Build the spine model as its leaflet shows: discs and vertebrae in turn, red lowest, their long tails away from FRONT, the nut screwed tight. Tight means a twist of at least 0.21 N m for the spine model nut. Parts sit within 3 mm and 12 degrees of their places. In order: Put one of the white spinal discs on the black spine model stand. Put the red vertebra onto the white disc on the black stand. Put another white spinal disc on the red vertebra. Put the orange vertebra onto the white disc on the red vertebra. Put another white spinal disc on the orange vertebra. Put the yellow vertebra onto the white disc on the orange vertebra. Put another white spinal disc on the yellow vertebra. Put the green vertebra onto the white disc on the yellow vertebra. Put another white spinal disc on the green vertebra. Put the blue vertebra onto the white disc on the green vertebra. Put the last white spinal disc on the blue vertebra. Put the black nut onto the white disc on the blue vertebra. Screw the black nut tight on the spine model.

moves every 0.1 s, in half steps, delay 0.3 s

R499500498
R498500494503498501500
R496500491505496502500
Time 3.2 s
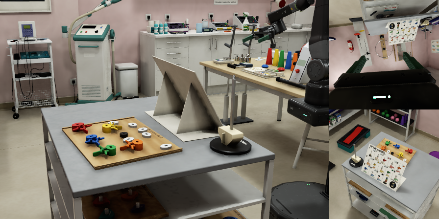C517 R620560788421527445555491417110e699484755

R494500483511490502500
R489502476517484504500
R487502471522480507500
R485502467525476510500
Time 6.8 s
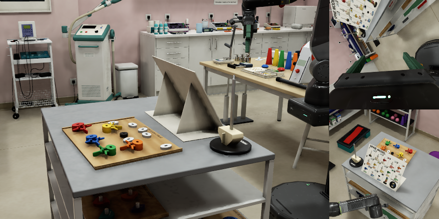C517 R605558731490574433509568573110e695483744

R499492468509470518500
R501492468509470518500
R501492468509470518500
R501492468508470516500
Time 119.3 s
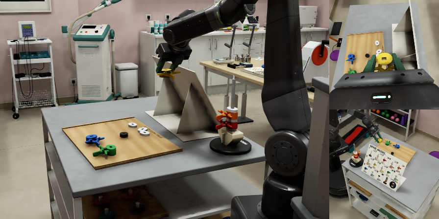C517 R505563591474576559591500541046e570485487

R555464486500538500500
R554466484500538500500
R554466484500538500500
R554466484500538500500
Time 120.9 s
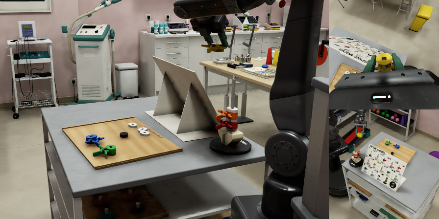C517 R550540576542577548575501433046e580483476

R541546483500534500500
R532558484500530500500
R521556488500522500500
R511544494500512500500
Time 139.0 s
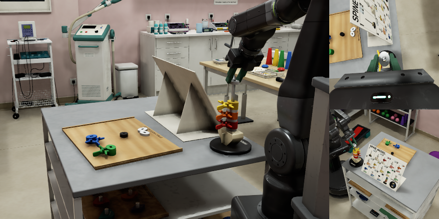C517 R560573572478584550592501539031e589484461

R501534497
R501520497500500500514
R501508497500502500511
hold
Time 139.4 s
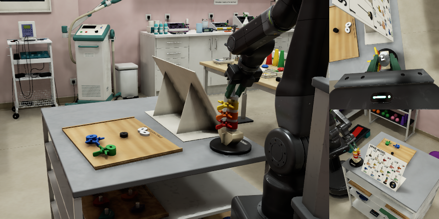C517 R560585572478584550592501539031e587483467

hold
hold
hold
hold
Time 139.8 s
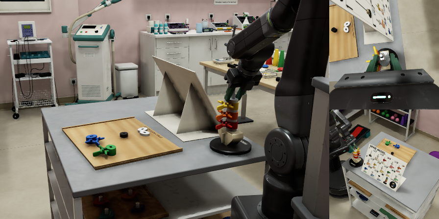C517 R560586571478584550592501538042e586483468

hold
R502490495500498500516
R505474490500496500500
R504448492500490500500
R496428500503482501500
R478428510503474501500
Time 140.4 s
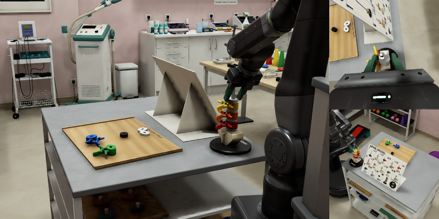C517 R561584571478584550592501539042e588483465

R459442517503466501500
R438466517503464501500
R425488511503464501500
R413508501501462502500
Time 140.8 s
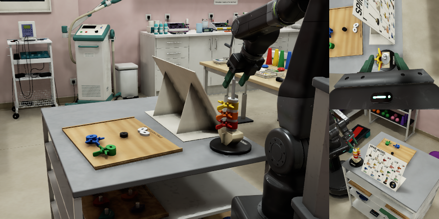C517 R558570571469583547584501554058e589484461

R405520493500462500500
R401528486500464500500
R397532483501464502500
R396534479501464502500
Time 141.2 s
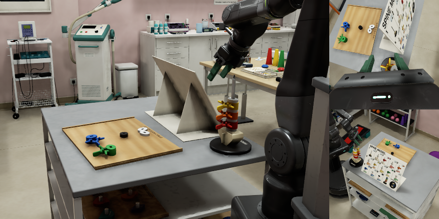C517 R540568573457582537566501575058e586483469

R397534477500464500500
R399532476500464500500
R398530474501462502500
R400528471501462502500
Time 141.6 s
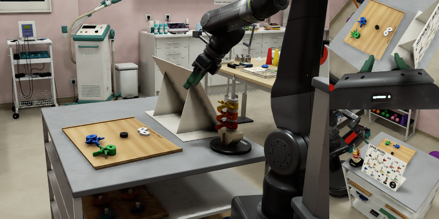C517 R517575569448582524543500590058e579483480

R401528471501464502500
R404532472499464503500
R406534471498462501500
R406538471500462500500
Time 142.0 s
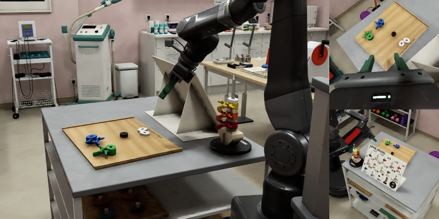C517 R495582563444582509515499599058e568486490

R408544472501464502500
R417554473499466503500
R424564475499466503500
R437572479499470503500
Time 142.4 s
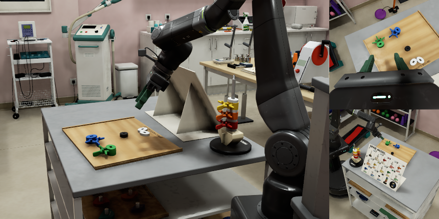C517 R473590557443582493487500599058e553492500

R451572484499476503500
R471558490501484502500
R487542494501492502500
R497524497
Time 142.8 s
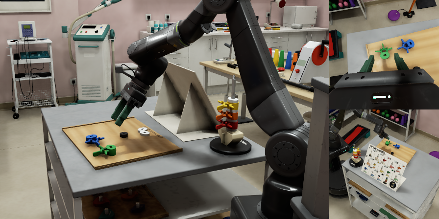C517 R457605552446581478463500593058e537501510

R501512497500500500500
R502504499
hold
hold
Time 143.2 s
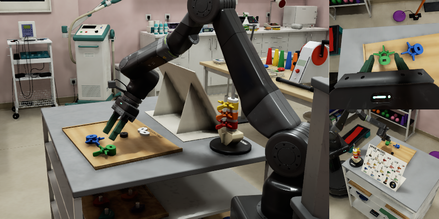C517 R454613551447581475458500591058e533505512

hold
hold
R503498497
R505496496
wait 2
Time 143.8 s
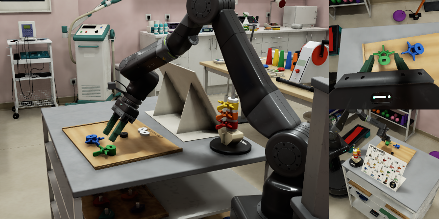C517 R454614551447581475458500591058e533505512

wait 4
R501512497500498500500
R501526497500496500500
R502540499
R504544499500498500500
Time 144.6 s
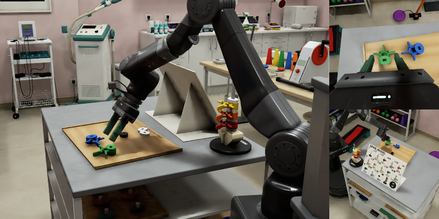C517 R454614551447581475458500591058e533505513

R503536497
R502520499
R504508499
hold
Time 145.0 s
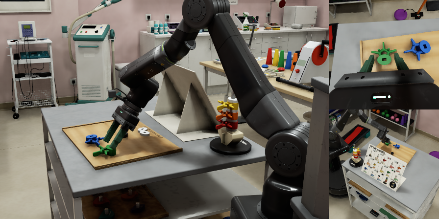C517 R454623550448581474455500590058e529509516

hold
R501498497500500500460
R501498497500500500460
R502498499501500502460
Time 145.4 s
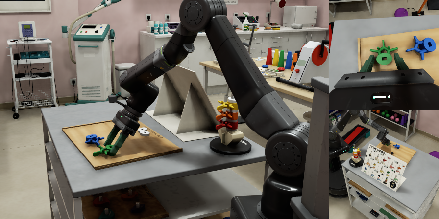C517 R454625551448581474456500590058e529510517

hold
R502498499500500500500
R501498497500500500490
R501498497500500500490
R504498499500500500490
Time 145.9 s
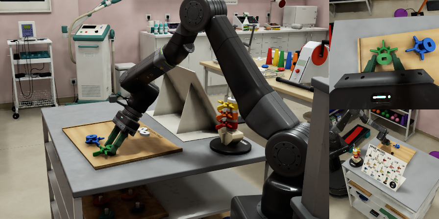C517 R454625551447581474456500590043e529510517

hold
R502498499
hold
R501498497
hold
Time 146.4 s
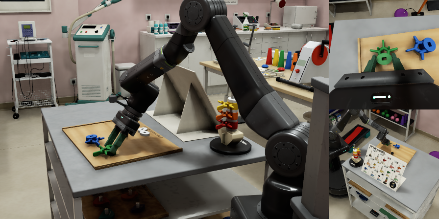C517 R454625551447581474456500590043e529510517

hold
R504484499
R509468501
R525444504
R542426504
R560418505
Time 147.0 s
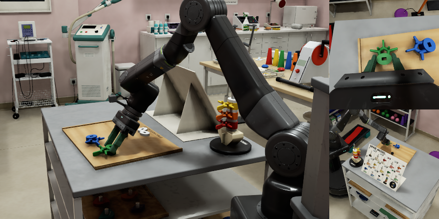C517 R455623551447581474455500590043e530508516

R570418510
R577422512499500498500
R581426512
R585428511
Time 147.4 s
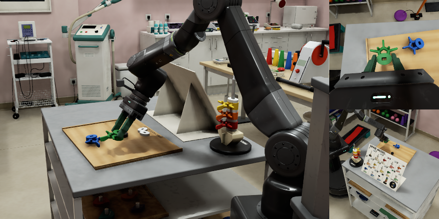C517 R465607552447581474456500590043e543499510

R586428513
R586430513502500499500
R586432513
R588432514499500498500
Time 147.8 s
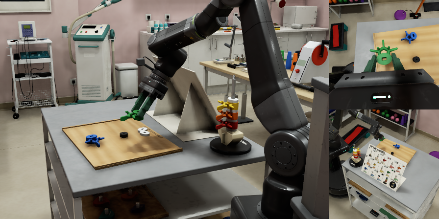C517 R483591555447581474456500590043e558491503

R589432516
R587434515
R587434515500500500500
R587434516
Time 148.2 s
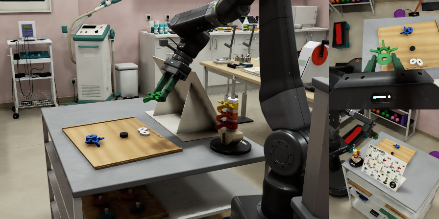C517 R502576559448582475456500590043e569487496

R589434516500502500500
R591440515
R594446516
R599456519498500501500
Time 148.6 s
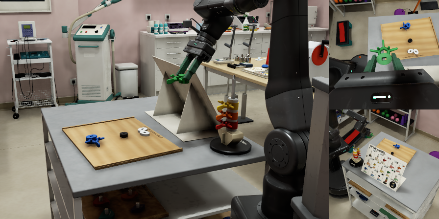C517 R521561562448581475457500590043e577485490

R601470520
R599496519
R589520516500498500500
R562534511
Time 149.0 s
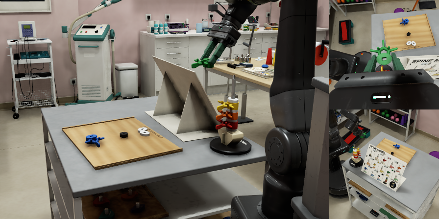C517 R542550566447581475458500591043e581484489

R534536506
R513526501
R502514499
R499506498
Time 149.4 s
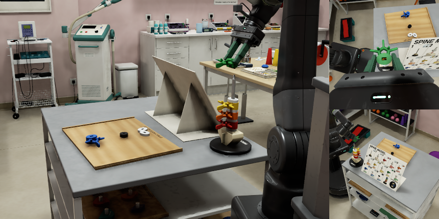C517 R559555569447581475457500590043e583485493

hold
hold
hold
hold
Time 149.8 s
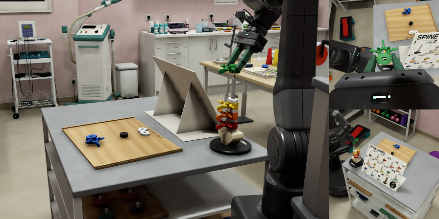C517 R559558569447581475457500590043e583485494

hold
R497500499
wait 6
R501500497
R501502497
R502506499500498500500
R500508500
R499508498
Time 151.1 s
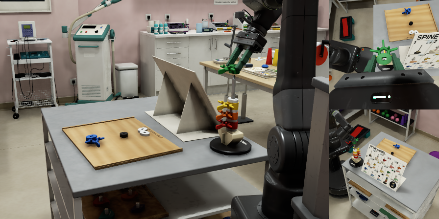C517 R559558569447581475457500590043e583485494

R499508498
R501508497
R501510497
R500508500
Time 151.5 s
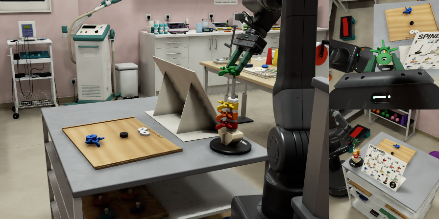C517 R559560569447581474456500590043e583485495

R500508500
R499508498
R501508497
R501508497
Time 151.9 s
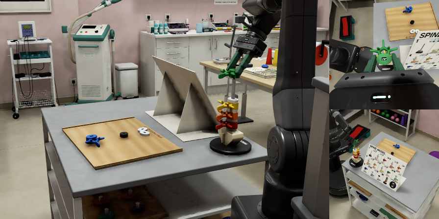C517 R559562569447581474456500590043e583485496

R499508498
R499506498
hold
hold
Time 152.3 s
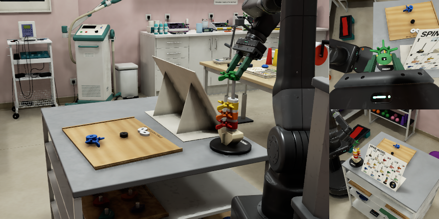C517 R559564569447581474456500590043e583486496

hold
R499510498
R499522498
R499540498
R501556497
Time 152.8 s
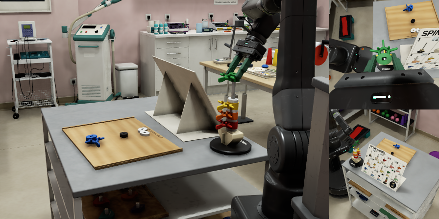C517 R559565569447581474456500590043e583486497

R501554497
R499544498
R501528497
R501516497500500500514
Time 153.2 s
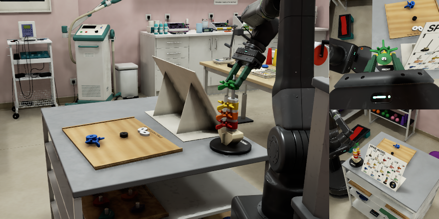C517 R559575569447581474456500590043e583487501

R499506498500500500511
hold
hold
hold
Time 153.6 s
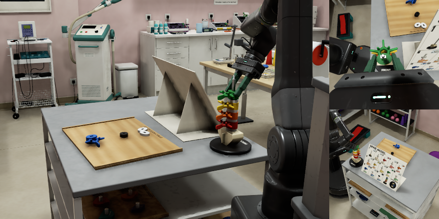C517 R559581569447581474456500590043e583487503

hold
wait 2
R507488502
R510474505500502500500
R501452504500508500500
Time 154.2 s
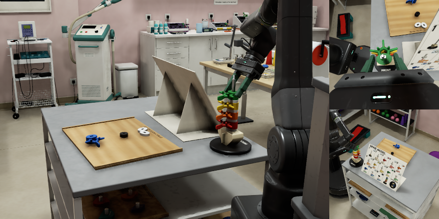C517 R559581569447581474456500590054e582487503

R484434504502516499493
R450438497501524497500
R419454494500530496500
R402480494502534495504
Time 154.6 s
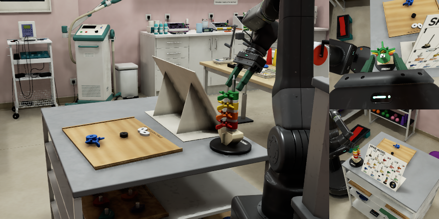C517 R559571571446581478462500593054e583486498

R396502496502536495500
R397516500500536496500
R398526506500534496500
R401532514500534496500
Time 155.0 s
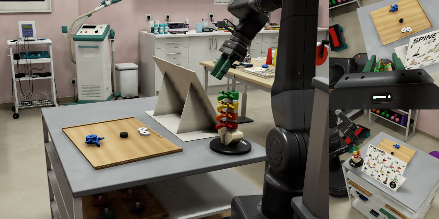C517 R539566570446584492486500599047e580484487

R403534519501536497500
R404536529502538499500
R408538539503538501500
R416544549501536502500
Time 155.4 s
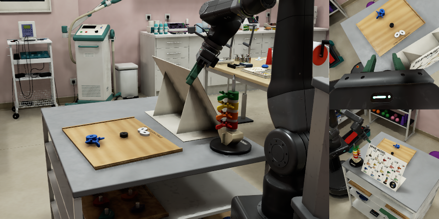C517 R516572573449586506513500599047e575484488

R424552554501536502500
R435562554503534501500
R442572551503532501500
R452582548500528500500
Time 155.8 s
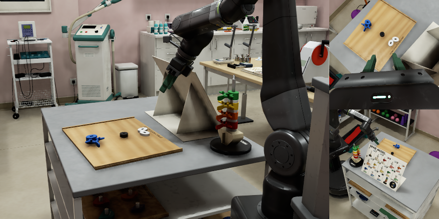C517 R497582583452586521540500592047e564488498

R459588545499526498500
R467588538499524498500
R475584531499518498500
R486568520499512498500
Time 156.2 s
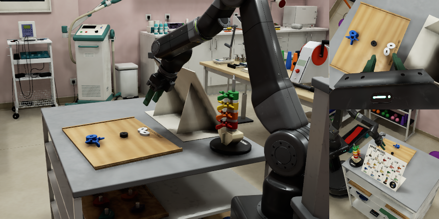C517 R485599593459586530559500580047e549496510

R493548511500508500500
R500524504
R503512501
R504504499
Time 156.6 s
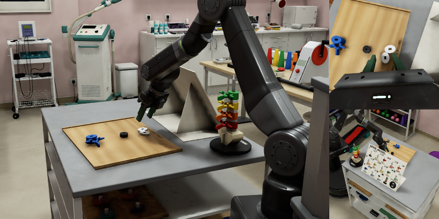C517 R481614598463587533568500574047e540504518

hold
hold
hold
hold
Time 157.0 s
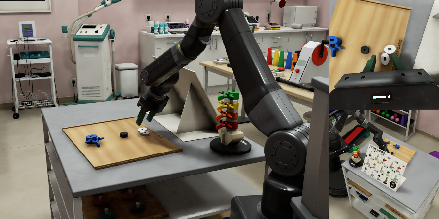C517 R481616599463587534568500574047e539505519

hold
R504498499
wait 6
R504510499500504500500
R502524499500506500500
R501538497500506500500
R501544497
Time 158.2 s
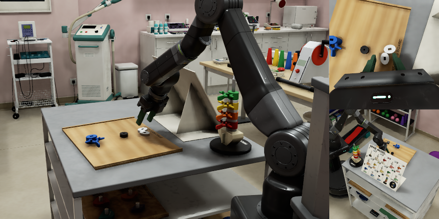C517 R481617599464587534569500573047e539505519

R502536499502502499500
R504522499
hold
R501500497
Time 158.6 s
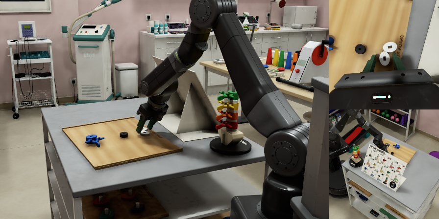C517 R481626599465587535571500570047e535509522

hold
R502498499500500500460
R502498499500500500460
R502498499501500502460
R501498497501500502467
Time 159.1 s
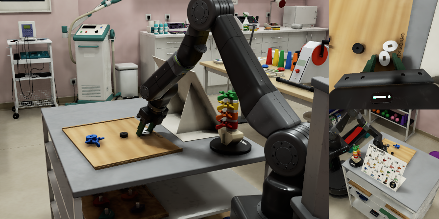C517 R481628599465587536571500570047e534510522

R501498497500500500500
R502498499
hold
hold
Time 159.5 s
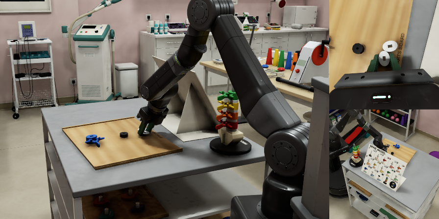C517 R481628599465586536571500570032e534510522

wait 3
R503484497
R505468496
R513442489500502500500
R522422483500506500500
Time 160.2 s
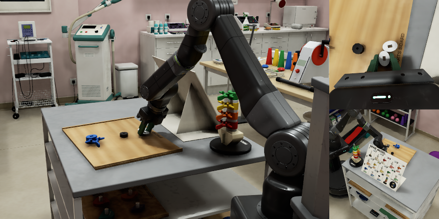C517 R481627599465587536571500570032e535509522

R534410477500510500500
R544408469500512500500
R551408464500512500500
R556412462499512498500
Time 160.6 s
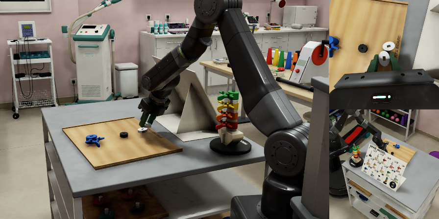C517 R484614596466586537573500568032e543500514

R559416463497512499500
R561418464498512501500
R566420467500512500500
R571420467500512500500
